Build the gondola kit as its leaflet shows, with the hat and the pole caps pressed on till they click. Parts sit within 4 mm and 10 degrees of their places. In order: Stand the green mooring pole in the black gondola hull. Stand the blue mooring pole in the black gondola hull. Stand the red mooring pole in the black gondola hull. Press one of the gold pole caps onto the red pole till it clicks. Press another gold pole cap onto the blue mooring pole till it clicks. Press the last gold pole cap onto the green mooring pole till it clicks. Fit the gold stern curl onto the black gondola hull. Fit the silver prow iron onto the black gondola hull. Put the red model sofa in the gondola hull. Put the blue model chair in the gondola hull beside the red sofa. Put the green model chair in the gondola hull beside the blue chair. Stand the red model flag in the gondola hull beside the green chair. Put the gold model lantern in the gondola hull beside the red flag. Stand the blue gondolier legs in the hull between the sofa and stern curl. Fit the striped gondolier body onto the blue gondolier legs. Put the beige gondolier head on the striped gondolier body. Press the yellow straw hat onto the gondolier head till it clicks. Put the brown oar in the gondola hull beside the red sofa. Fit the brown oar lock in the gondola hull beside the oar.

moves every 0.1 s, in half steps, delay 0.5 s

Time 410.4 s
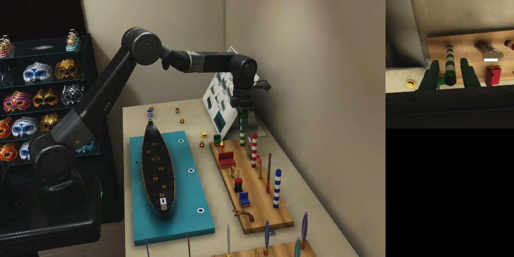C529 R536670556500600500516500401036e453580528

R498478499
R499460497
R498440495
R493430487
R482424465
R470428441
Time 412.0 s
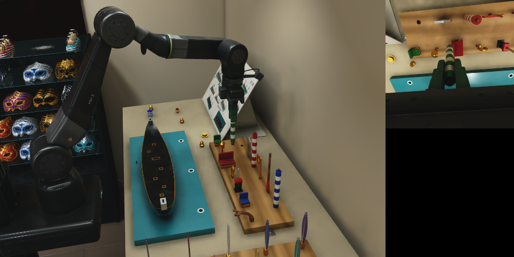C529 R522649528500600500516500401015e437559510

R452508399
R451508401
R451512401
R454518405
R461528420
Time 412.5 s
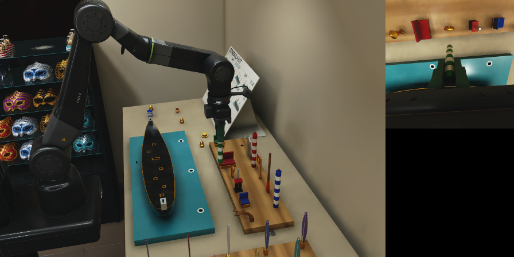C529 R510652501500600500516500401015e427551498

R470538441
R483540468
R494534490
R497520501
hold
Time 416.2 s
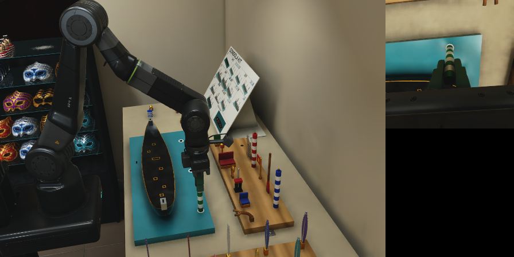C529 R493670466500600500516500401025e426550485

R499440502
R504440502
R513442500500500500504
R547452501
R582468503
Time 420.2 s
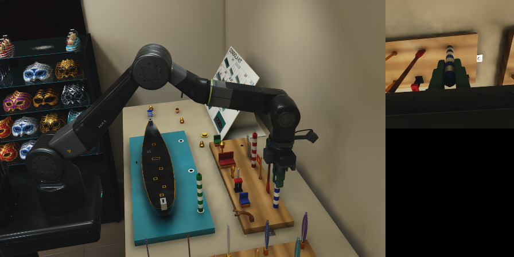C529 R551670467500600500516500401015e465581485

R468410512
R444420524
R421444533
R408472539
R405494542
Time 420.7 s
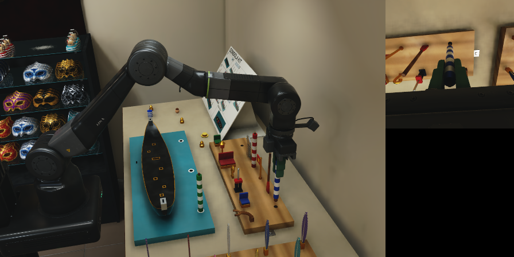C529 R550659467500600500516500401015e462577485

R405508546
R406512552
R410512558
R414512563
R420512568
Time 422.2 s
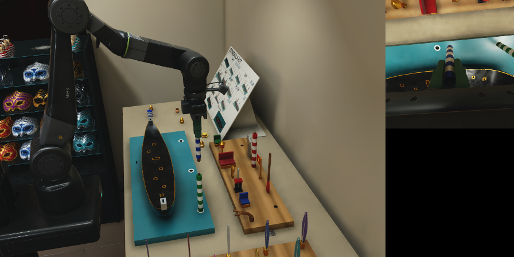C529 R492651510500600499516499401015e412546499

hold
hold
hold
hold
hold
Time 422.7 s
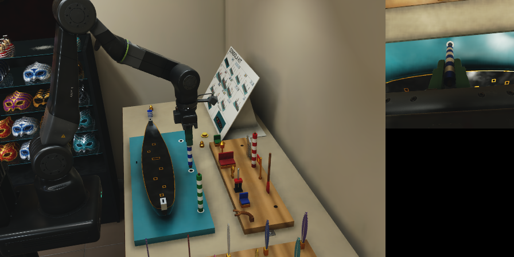C529 R485664519500600500516500401015e415547503

R499498497
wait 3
R498502499
R500506500
R500510500
R500510500
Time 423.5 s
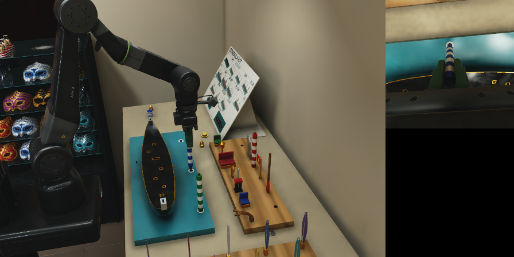C529 R486665518500600500516500401015e415547504

R498508499
R498508499
R498508499
R498508499
R498508499
R498508499
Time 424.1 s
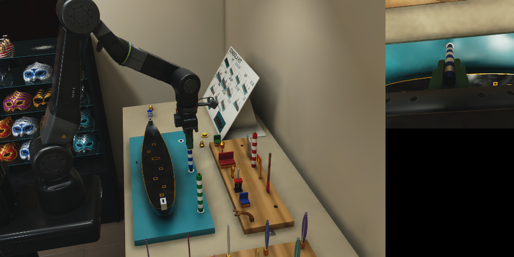C529 R486667519500600500516500401015e417548504

R498506499
hold
R498500499
hold
hold
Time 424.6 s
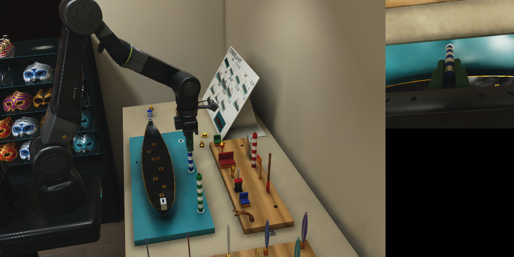C529 R486669518500600500516500401015e418549505

R498500499500500500517
hold
hold
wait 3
R498488499
R498468499
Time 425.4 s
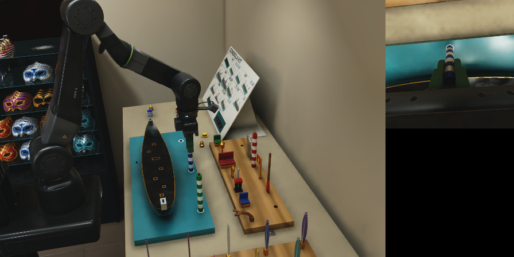C529 R486670518500600500516500401016e419549505

R498452499
R498444499
R501440498
R504440500
R525446500500500500504
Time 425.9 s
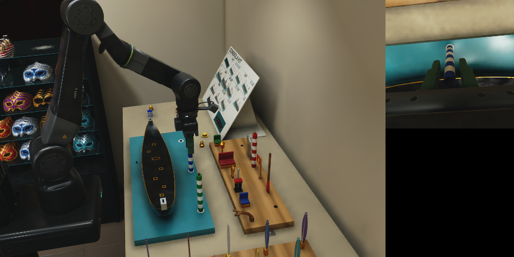C529 R486670518500600500516500401032e419549505

R561460501
R591476504
R604488506
R606494505
R607496503
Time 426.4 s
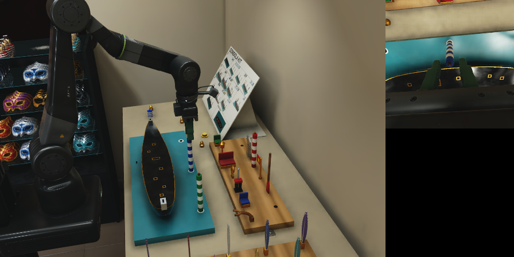C529 R486655518500600500516500401032e411546501

R606498502
R605500504
R598502503
R588508502
R563514502
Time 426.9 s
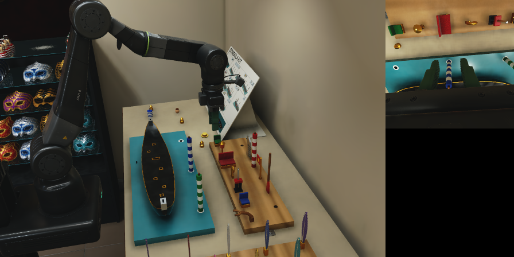C529 R510649519500600500516500401036e427552505

R530524503
R506522501
R498512499
hold
hold
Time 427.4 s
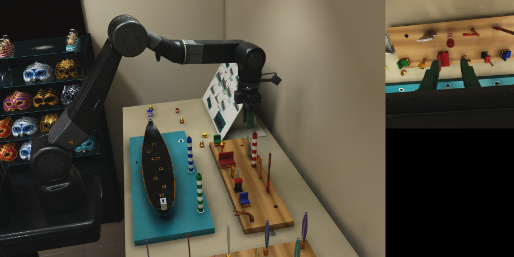C529 R538649520499600500516500401036e449567509

hold
R496518498
R497540496
R499556497
R498558499
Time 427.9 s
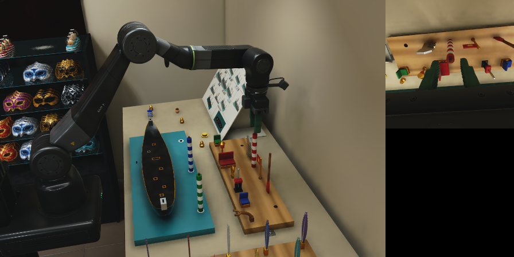C529 R542654520500600500516500401036e453571510

R498550499
R498538499
R498520499
hold
hold
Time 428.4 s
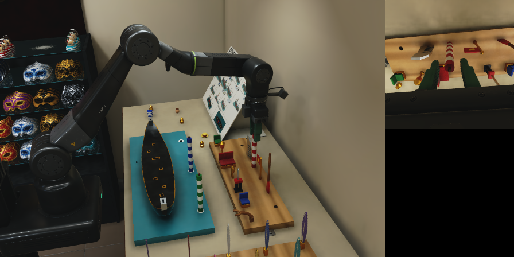C529 R542663520500600500516500401036e454573510

R498498499500500500464
hold
hold
hold
hold
hold
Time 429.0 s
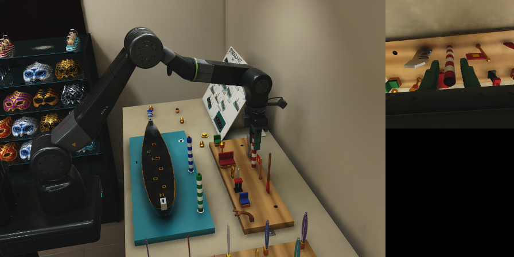C529 R542670520500600500516500401036e457576511

R498494499
R498480499
R498460499
R496444500
R489434503
R468428512
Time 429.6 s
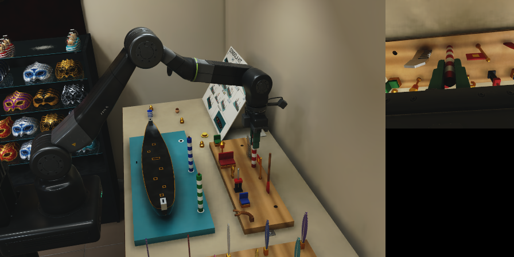C529 R542670520500600500516500401015e457576511

R444428520
R419452529
R406484536
R401504540
R403512541
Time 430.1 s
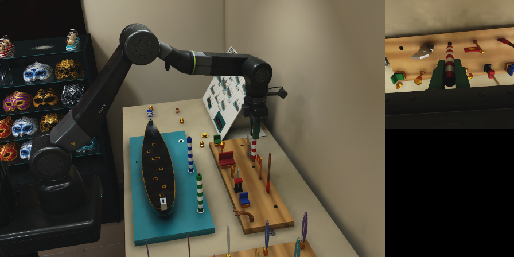C529 R541659520500600500516500401015e453572510

R406514547
R410514554
R413514560
R417514566
R423514572
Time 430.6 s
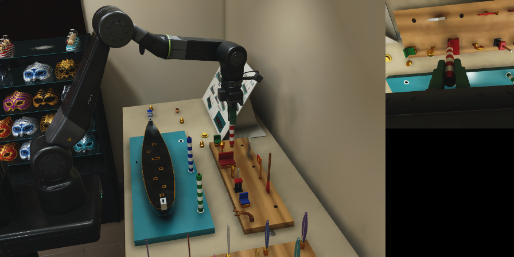C529 R520650529500600500516500401015e435558511

R427514577
R431516578
R435516579
R444520570
R453524554
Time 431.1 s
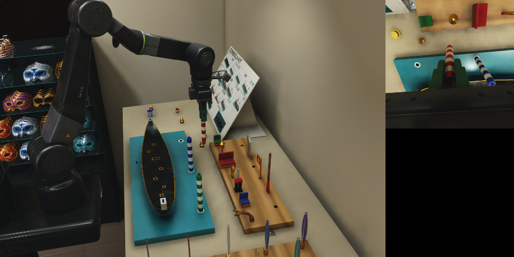C529 R496654545500600499516499401015e421552514

R473528529
R491526509
R498516499
hold
hold
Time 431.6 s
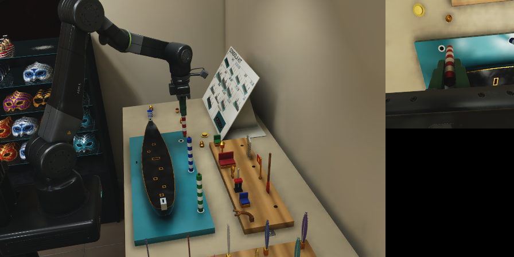C529 R479659566500600499516499401015e414552522

R499498497
hold
hold
hold
R500498496
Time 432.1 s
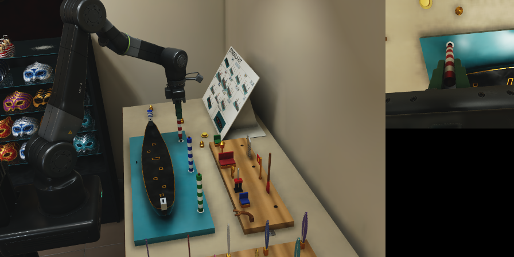C529 R475665570500600500516500401015e414553525

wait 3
R498502499
R499506497
R499508497
R499508497
R498508499
R499508497
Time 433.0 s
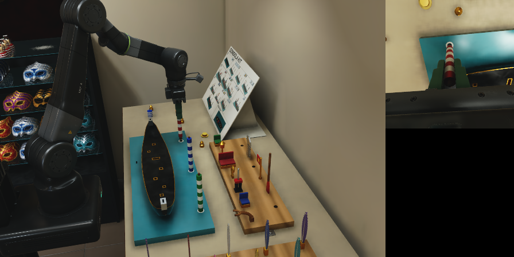C529 R476665570500600500516500401015e414553525

R499508497
R499508497
R498508499
R498508499
R499506497
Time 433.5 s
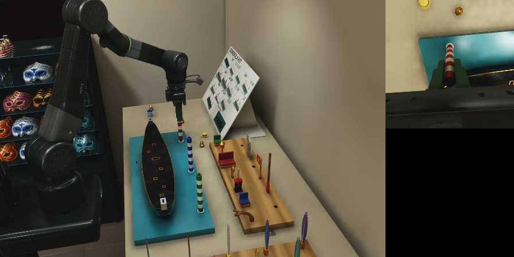C529 R476668570500600500516500401015e415554526

hold
hold
R499500497500500500517
hold
hold
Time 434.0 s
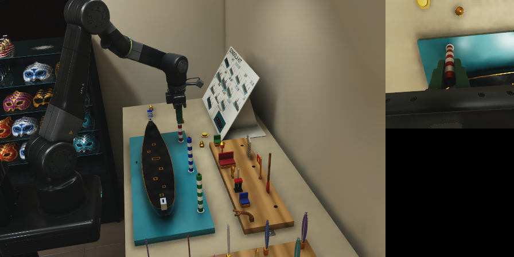C529 R476670570500600500516500401015e416555527

hold
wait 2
R498488499
R498468499
R497452496
R497446496
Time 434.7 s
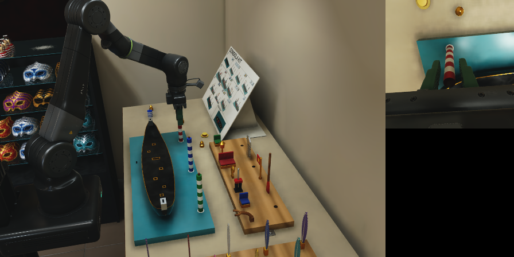C529 R476671570500600500516500401032e416555528

R498444499
R499442502
R499454518500500500505
R498478554
R497504582
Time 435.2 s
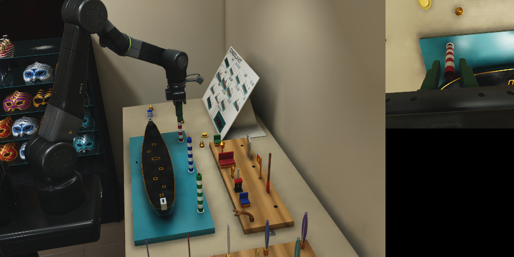C529 R476665570500600500516500401032e414553525

R496522596
R498532597
R496536596
R496540591
R496546588
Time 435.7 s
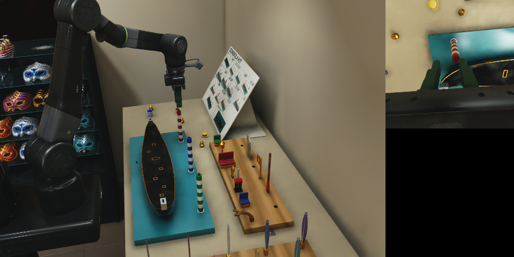C529 R476653575500600500516500401032e412552524

R498556580
R497570564
R499578545
R498576524
R498564508
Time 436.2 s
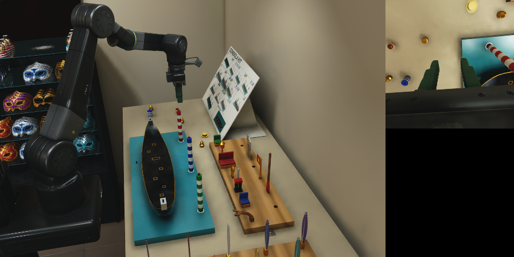C529 R476662602500600499516499401037e417563542

R497546501
R498528499
hold
R499500497
hold
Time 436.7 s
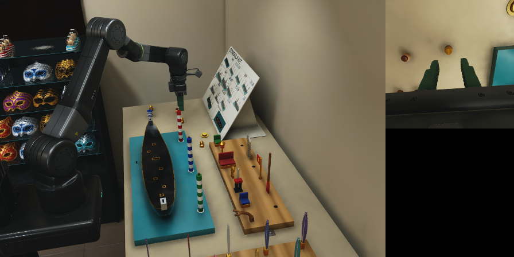C529 R475681618500600499516499401037e421577557

hold
R499512497
R501526498
R501530498
R499522497
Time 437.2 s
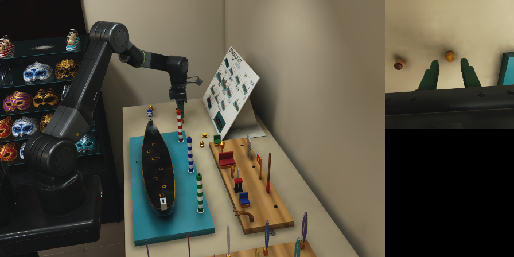C529 R475688618500600500516500401037e423580560

R499512497
R499502497
hold
R497498496501500498463
hold
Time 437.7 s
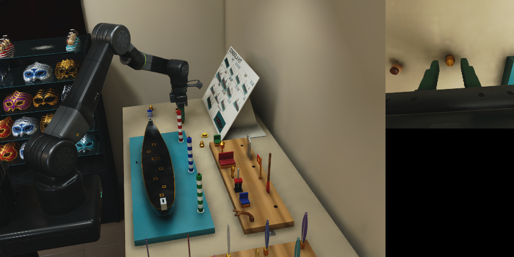C529 R476693618500600500516500401037e424583561

hold
hold
hold
hold
R498494499
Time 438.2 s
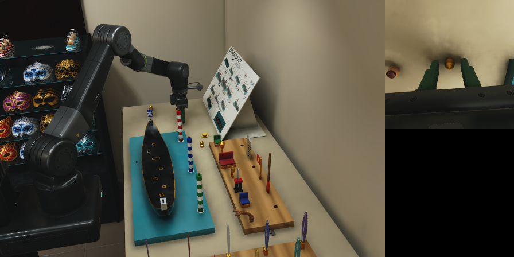C529 R476695618500600500516500401037e424583561

R499478497
R499458490
R498438470
R498428449
R500424432
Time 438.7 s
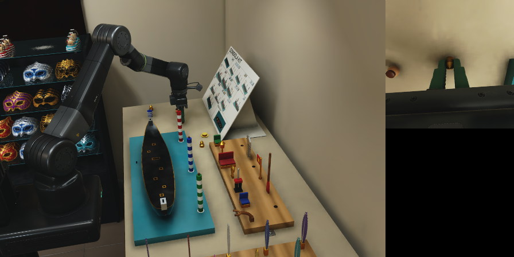C529 R476695618500600500516500401013e424583561

R501428423
R500430420
R500432420
R498432419
R499432418
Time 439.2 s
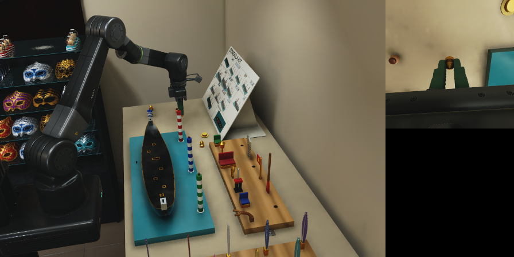C529 R476681610501600501516500401013e421574555

R499432418
R500434420
R499446427
R499462438
R500492462
